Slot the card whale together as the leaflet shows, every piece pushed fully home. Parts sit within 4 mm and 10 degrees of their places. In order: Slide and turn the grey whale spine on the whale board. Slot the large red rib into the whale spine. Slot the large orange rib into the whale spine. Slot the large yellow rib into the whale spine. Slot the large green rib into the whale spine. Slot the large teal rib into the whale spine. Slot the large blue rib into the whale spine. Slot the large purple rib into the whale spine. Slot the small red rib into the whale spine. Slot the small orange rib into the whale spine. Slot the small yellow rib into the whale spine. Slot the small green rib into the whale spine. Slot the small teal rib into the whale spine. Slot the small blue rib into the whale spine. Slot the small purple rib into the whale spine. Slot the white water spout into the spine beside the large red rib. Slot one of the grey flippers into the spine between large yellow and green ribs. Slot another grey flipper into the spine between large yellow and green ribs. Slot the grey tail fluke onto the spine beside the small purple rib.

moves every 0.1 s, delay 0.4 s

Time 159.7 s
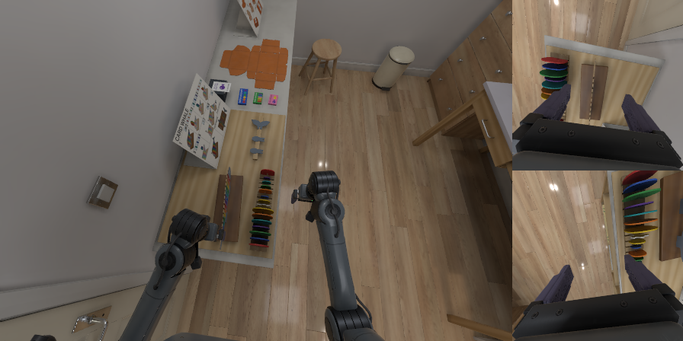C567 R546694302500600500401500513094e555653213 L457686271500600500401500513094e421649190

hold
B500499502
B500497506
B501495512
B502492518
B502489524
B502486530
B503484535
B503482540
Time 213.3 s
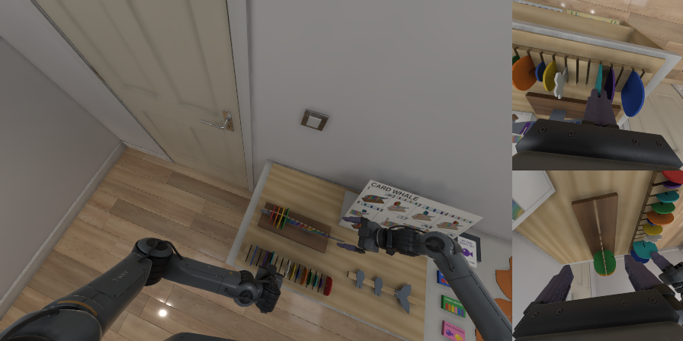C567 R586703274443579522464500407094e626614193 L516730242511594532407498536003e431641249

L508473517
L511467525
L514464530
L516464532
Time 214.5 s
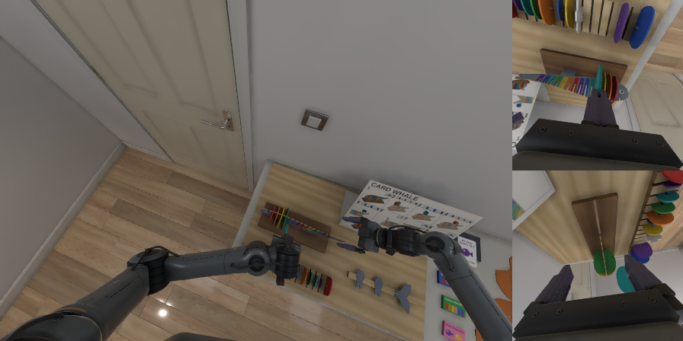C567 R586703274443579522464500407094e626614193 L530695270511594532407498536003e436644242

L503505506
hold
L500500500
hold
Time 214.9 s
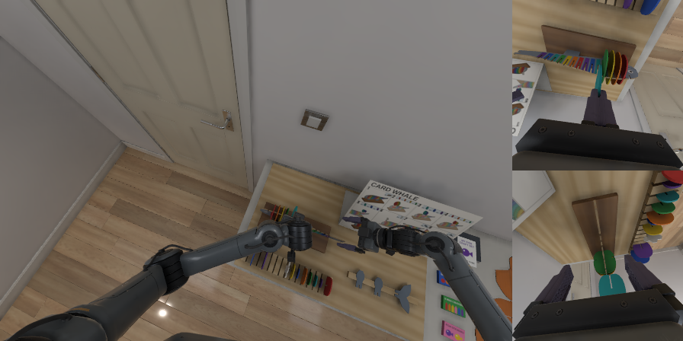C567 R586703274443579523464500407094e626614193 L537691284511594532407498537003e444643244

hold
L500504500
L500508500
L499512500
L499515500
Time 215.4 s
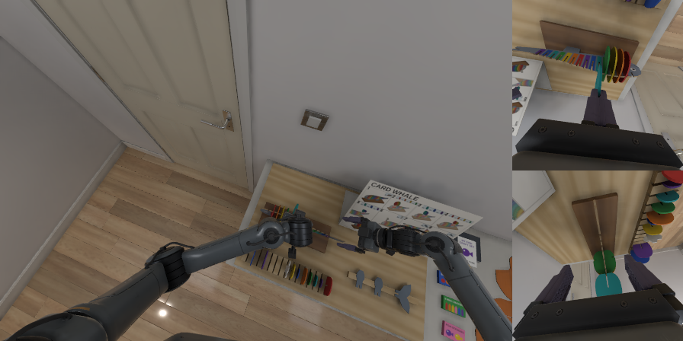C567 R586703274443579522464500407094e626614193 L538692285512594532407499537003e444643244

L500519500
L500523500e501497508
L500524500
L500525500
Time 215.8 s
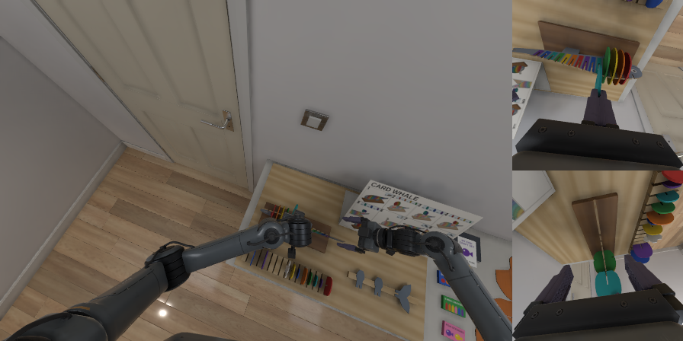C567 R586703274443579522464500407094e626614193 L537696285511594532407499537003e444642245

L500525499
L500524500
L500523500
L500521500
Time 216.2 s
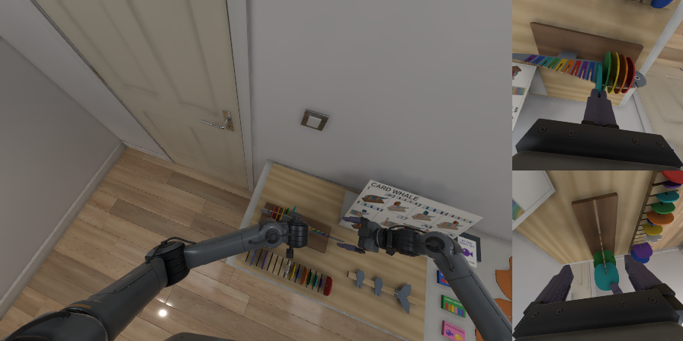C567 R586703274443579523464500407094e626614193 L537706285512594532407499537003e444641248

L500517500
L500512500
L500508500
L500506500500500500510
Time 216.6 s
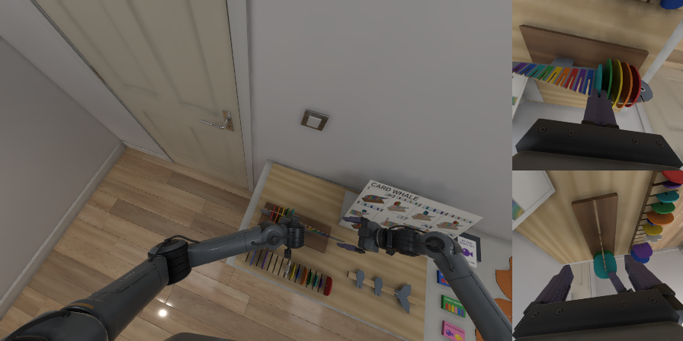C567 R586703274443579522464500407094e626614193 L537716285512594532407499537003e446641249

L500503500500500500508
hold
hold
hold
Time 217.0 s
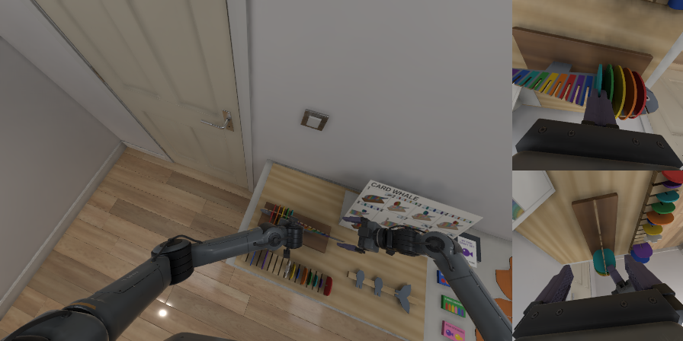C567 R586703274443579522464500407094e626614193 L537721285512594532407499537003e448640249

hold
hold
hold
L500490500
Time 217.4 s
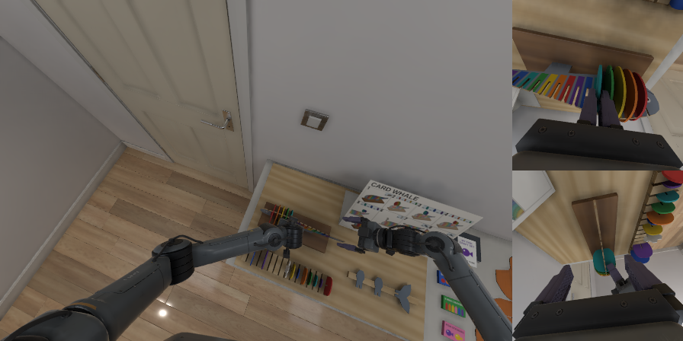C567 R586703274443579522464500407094e626614193 L537722285512594532407499537011e448640249

L499480500
L496477497
L491480492
L481488481
L469496471
L462504465
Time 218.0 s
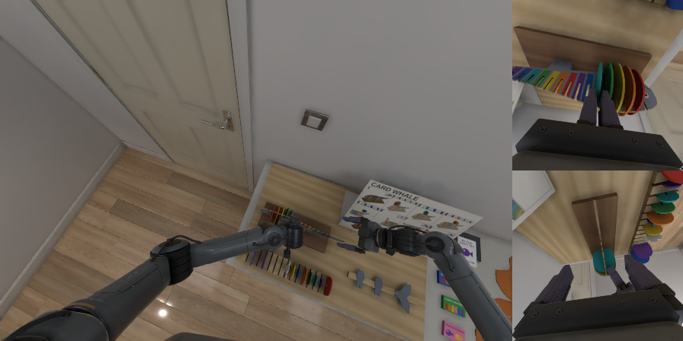C567 R586703274443579522464500407094e626614193 L537716285512594533407499537011e445641248

L461510464
L461513464
L461515464e468490509
L461516465e473488513
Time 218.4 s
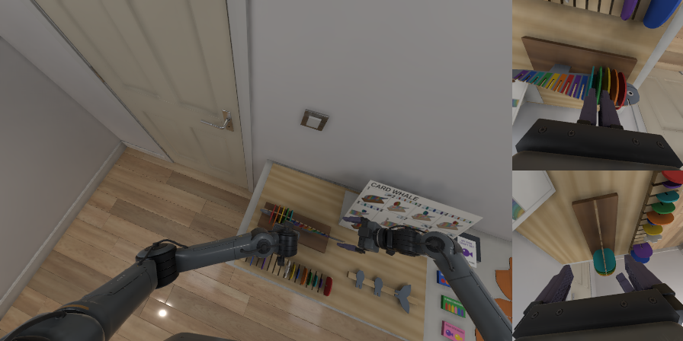C567 R586703274443579522464500407094e626614193 L527712275512594532407499537011e430642245

L463516468500499500500e479489512
L471514473e486492508
L480510481e493494506
L490505491e497497503
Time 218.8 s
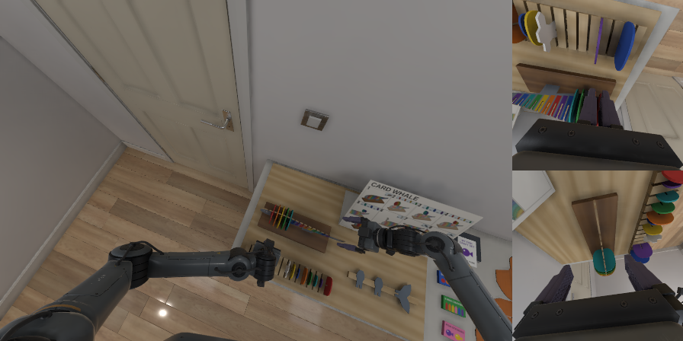C567 R586703274443579522464500407094e626614193 L509718259512594533407499537011e415638249

L497501497e499500500
Le500501499
hold
hold
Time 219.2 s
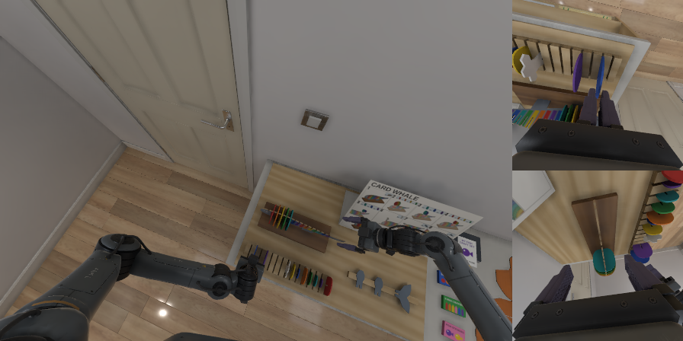C567 R586703274443579522464500407094e626614193 L498723249511594533407499536011e411635252

L500508500
L501514499
L501516499
L500516500
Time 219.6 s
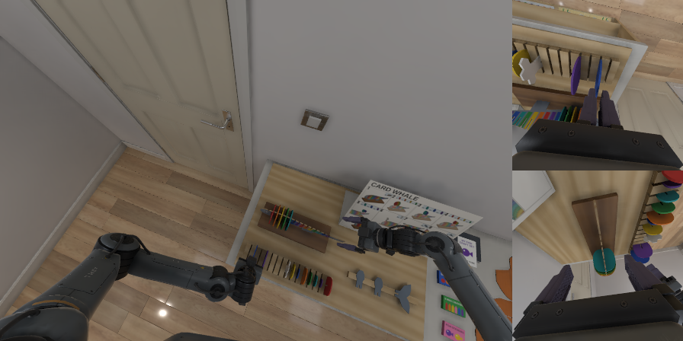C567 R586703274443579522464500407094e626614193 L498723249511594533407499536011e411635252

L499512500
L500507500
L501503500
hold
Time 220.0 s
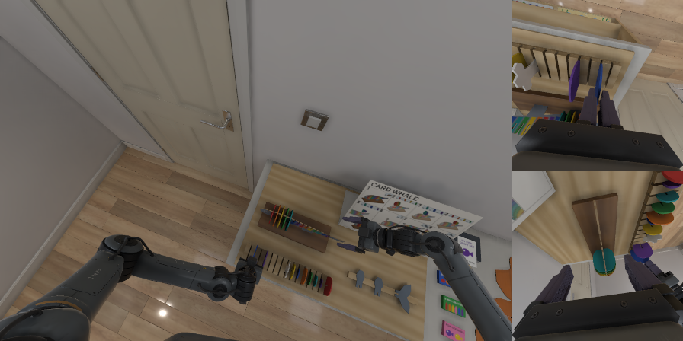C567 R586703274443579522464500407094e626614193 L498730249511594533407499536011e413637250

L500500500
L500500500500500500489
hold
hold
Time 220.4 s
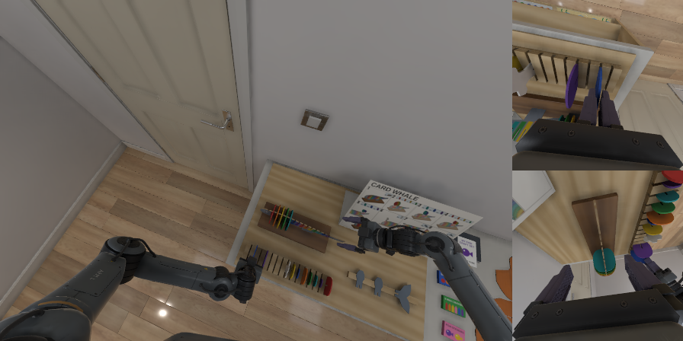C567 R586703274443579522464500407094e626614193 L498732248511594533407499536011e414637250

hold
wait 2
L500491500
L500483501
L501482505e495496505
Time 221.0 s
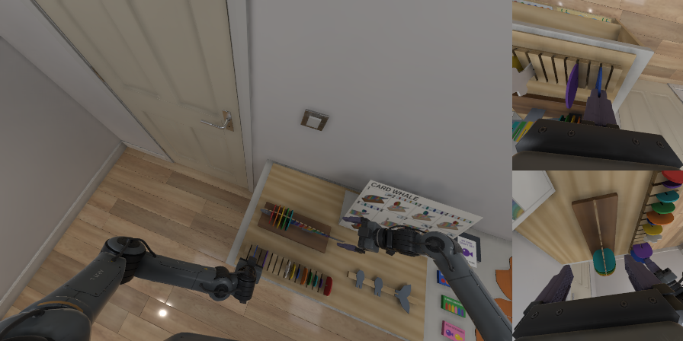C567 R586703274443579522464500407094e626614193 L498732248511594533407499536003e414637250

L504481508e496497504
L512474512e497500498
L519467516e500504493
L527464517e508507489
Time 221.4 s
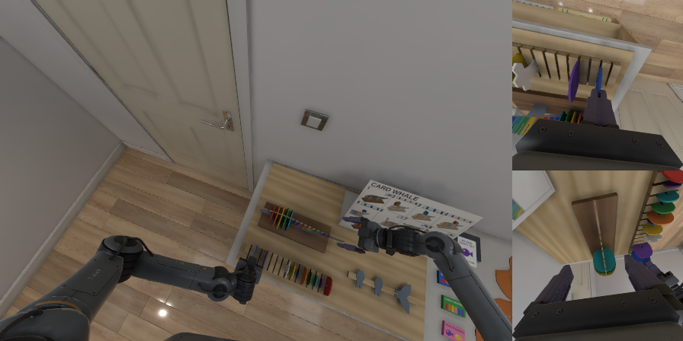C567 R586703274443579522464500407094e626614193 L498726249511594533407499536003e412636251

L532465518e517511486
L536468517e525512486
L538471518500501500500e531512489
L539475520
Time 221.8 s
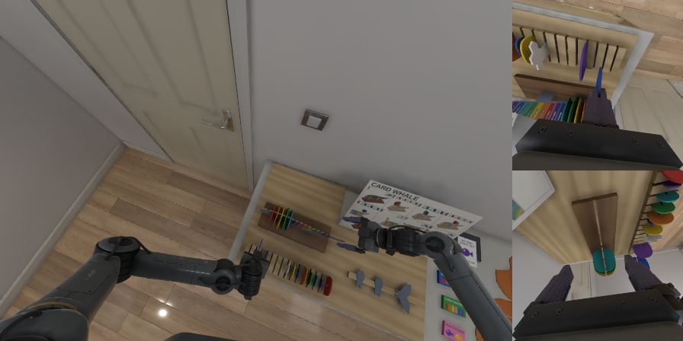C567 R586703274443579522464500407094e626614193 L506712256511594533407499536003e413638248

L540479523
L539484526
L537489531
L531494533
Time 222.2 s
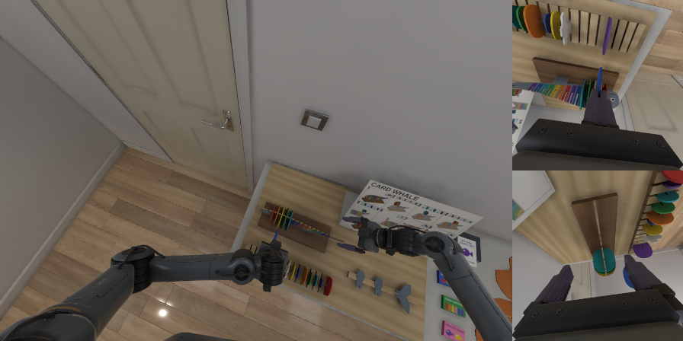C567 R586703274443579522464500407094e626614193 L522699264511594532407499537003e426643243

L523498531
L513500522
L506501511
L502501504
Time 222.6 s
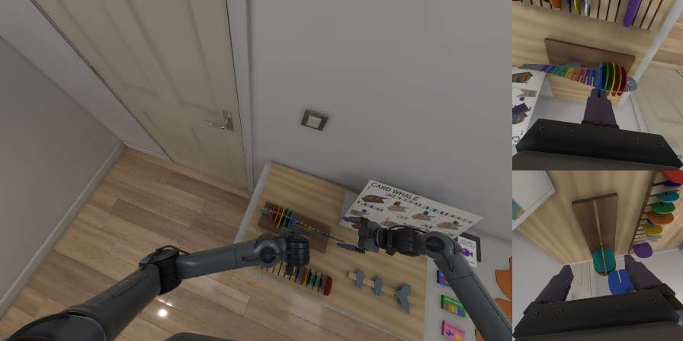C567 R586703274443579522464500407094e626614193 L538694277511594532407498537003e443643243

hold
hold
hold
hold
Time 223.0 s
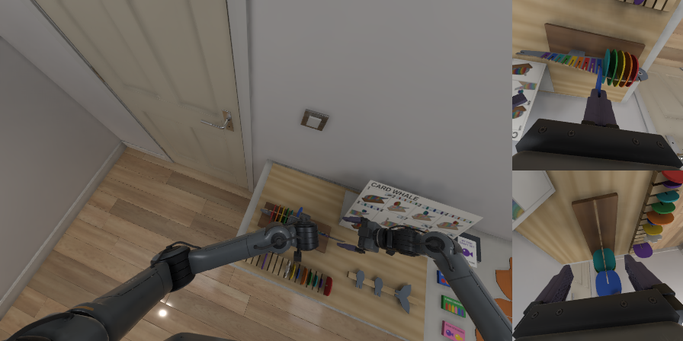C567 R586703274443579522464500407094e626614193 L542695283512594532407499537003e448642245

L499503500
L499507500499500499500
L500511500
L500514500500500499500
L500518500
L500522500
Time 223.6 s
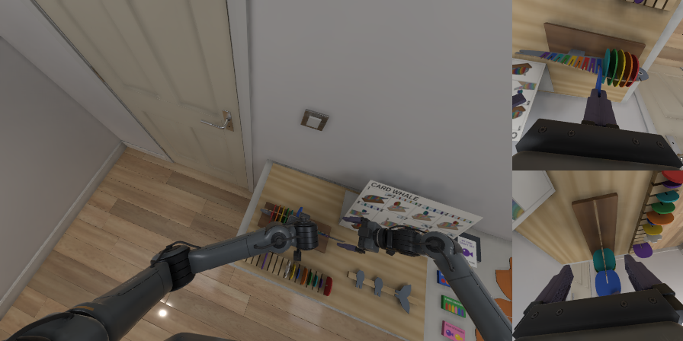C567 R586703274443579522464500407094e626614193 L542696284512594532407499537003e448642245

L500523500
L500523500
L500523500
L500523500
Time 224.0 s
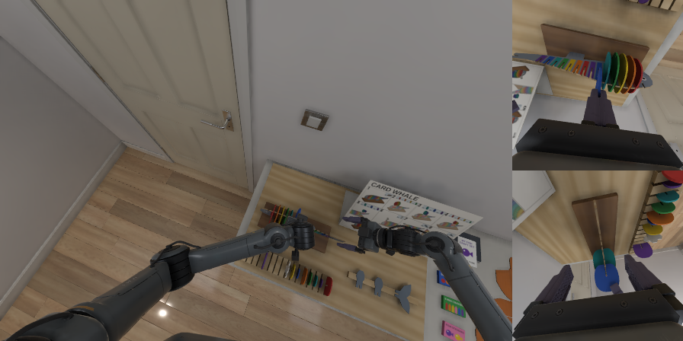C567 R586703274443579522464500407094e626614193 L542704284513594532407500537003e448642245

L500522500
L500519500
L499518500
L499512500
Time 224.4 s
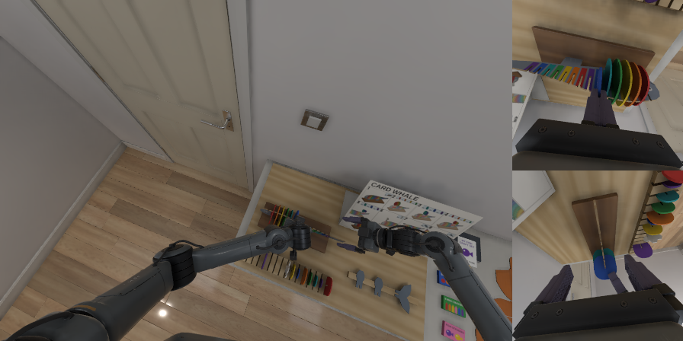C567 R586703274443579522464500407094e626614193 L542713284513594532407500537003e449642246

L500508500
L500506500500500500510
L500504500500500500508
hold
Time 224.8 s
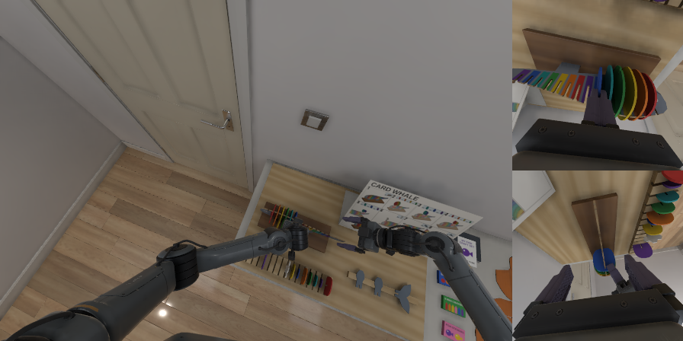C567 R586703274443579522464500407094e626614193 L542721284513594532407500537003e451641246

hold
hold
hold
L500499500
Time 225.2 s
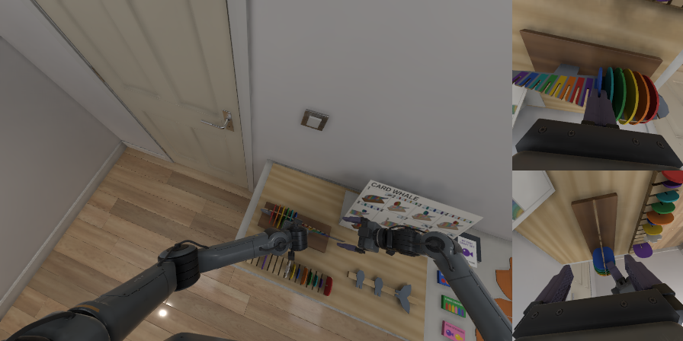C567 R586703274443579522464500407094e626614193 L542723284513594532407500537011e452641246

hold
hold
L500491500
L500481499
L497477497
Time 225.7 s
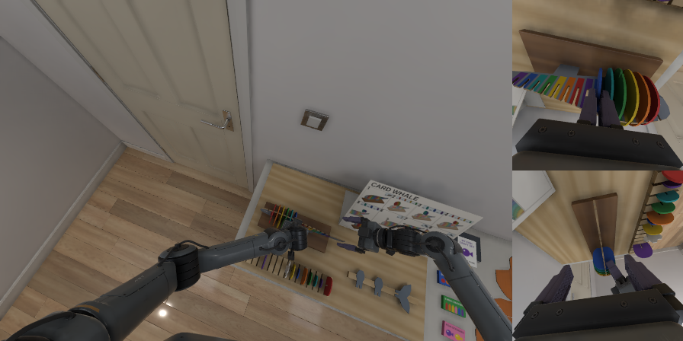C567 R586703274443579522464500407094e626614193 L542723284513594532407500537011e452641246

L493479492e487501501
L484488481
L476496470
L470505462
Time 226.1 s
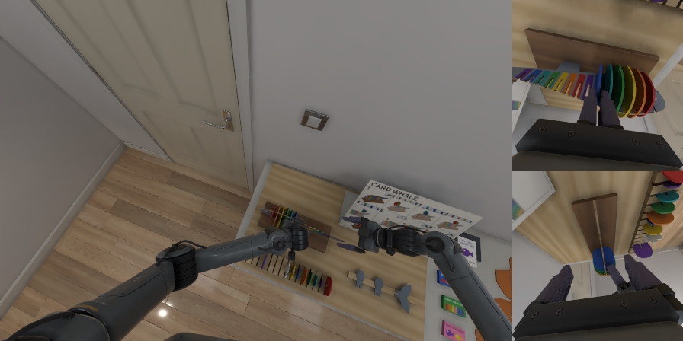C567 R586703274443579522464500407094e626614193 L542716283513594532407500537011e449642245

L468510460500500501500
L467514460
L468516460
L468517461500499500500
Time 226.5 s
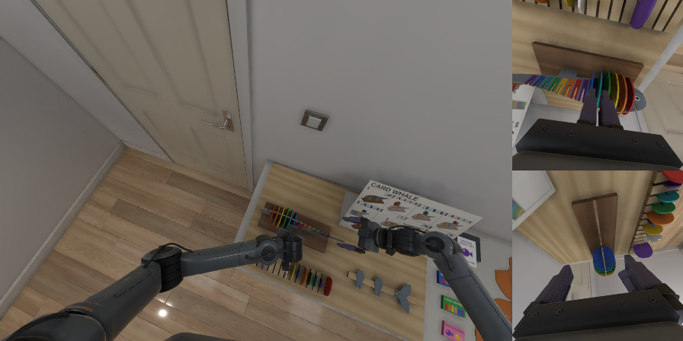C567 R586703274443579522464500407094e626614193 L532714271513594532407500537011e437643244

L470517464
L476514471
L484510479500500501500e496497506
L492505490
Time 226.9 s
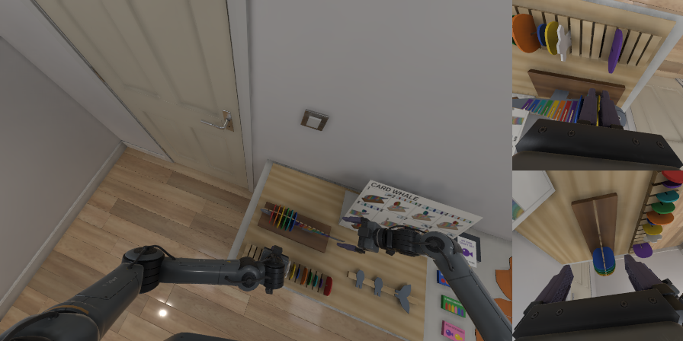C567 R586703274443579522464500407094e626614193 L518720253512594532407500537011e425642245

L498502498
hold
L500500500
hold
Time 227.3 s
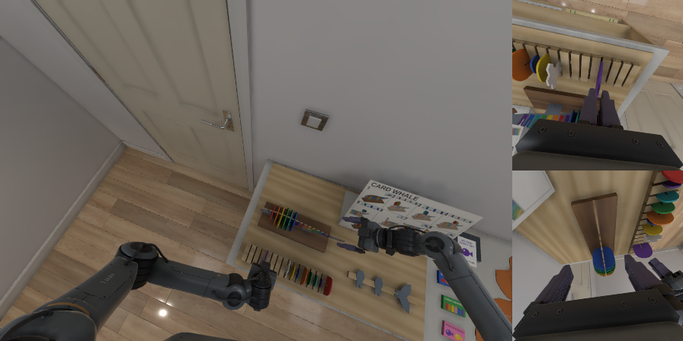C567 R586703274443579522464500407094e626614193 L510725244512594533407499536011e422640247

hold
L500507500
L500514501
L501516501
L500516500
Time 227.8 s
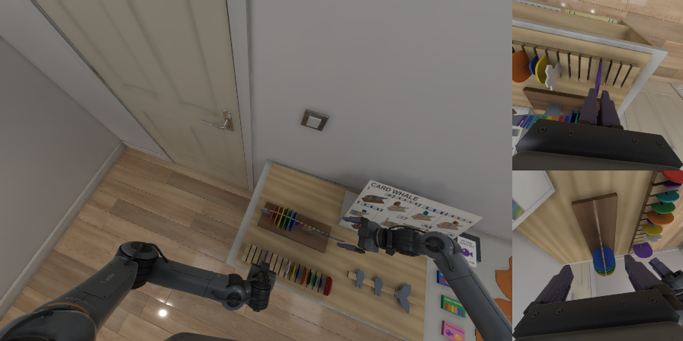C567 R586703274443579522464500407094e626614193 L510725244512594532407499536011e422641247

L500512500
L500507500
L501503500
hold
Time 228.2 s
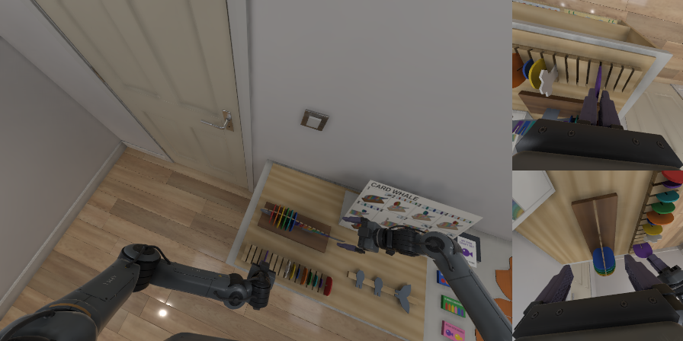C567 R586703274443579522464500407094e626614193 L510732244511594532407499536011e424642245

hold
L499500500500500500489
hold
hold
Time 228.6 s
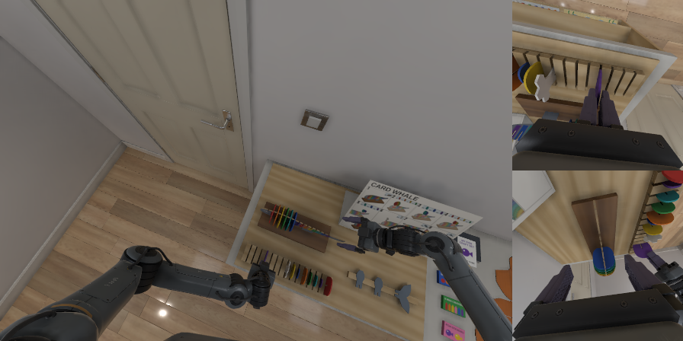C567 R586703274443579522464500407094e626614193 L510734244512594532407499536011e425642244

hold
hold
hold
hold
hold
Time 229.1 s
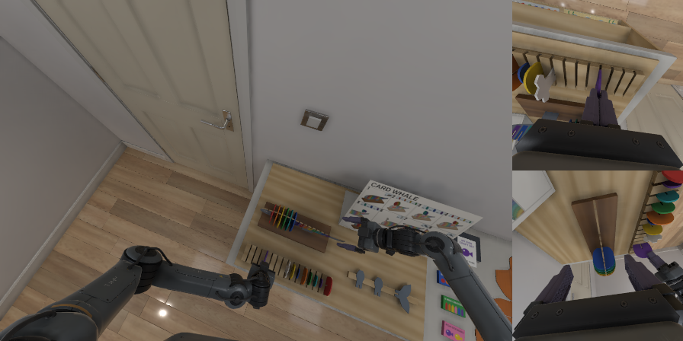C567 R586703274443579522464500407094e626614193 L510734244512594532407499536003e425642244

L500492500
L501483501
L502480505
L505479510
L511473517
L518466524
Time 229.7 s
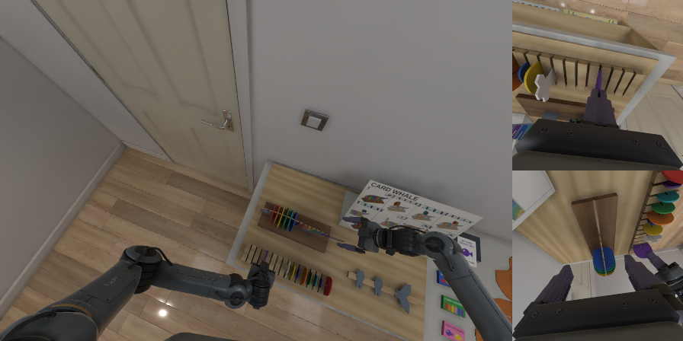C567 R586703274443579522464500407094e626614193 L510731244512594532407499536003e423641245

L524464528
L527465529
L529468529
L532470530500501500500
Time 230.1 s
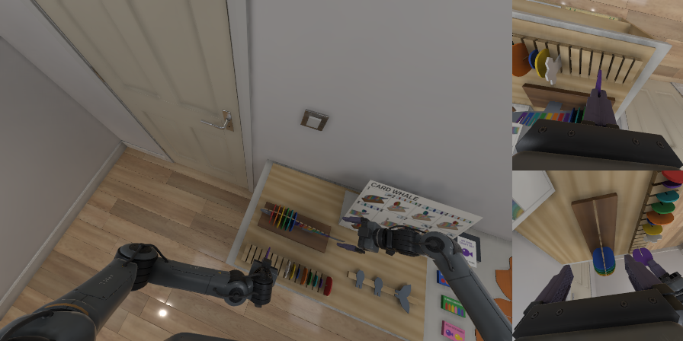C567 R586703274443579522464500407094e626614193 L513720250512594532407499536003e422641246

L534473531
L535477532
L536484532
L534490530
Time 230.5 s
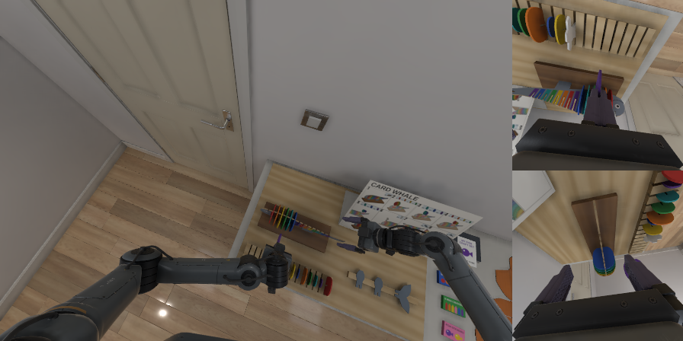C567 R586703274443579522464500407094e626614193 L525705263512594532407499537003e431643242

L525498521
L514505512
L505505505
L502501502
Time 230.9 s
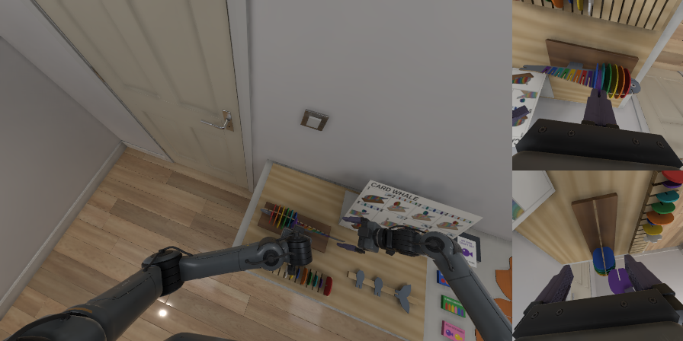C567 R586703274443579523464500407094e626614193 L541696277511594532407499537003e448643243

hold
hold
hold
L500504501500500499500
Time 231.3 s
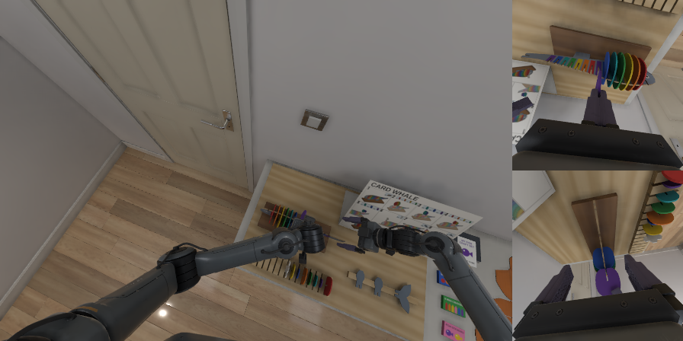C567 R586703274443579522464500407094e626614193 L547697282512594532407499537003e452642244

L500509501
L500513501
L500516500
L500520500
L500525500e502499503
